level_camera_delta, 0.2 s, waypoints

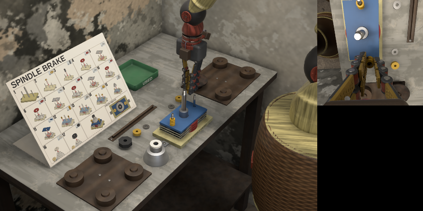R 100 933 1410, -1 100 1, -80 -1 60, 15. Base. Camera 1072, 0 58 81, 100 1 0

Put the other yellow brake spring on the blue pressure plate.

R517501495499500499494 B500500500
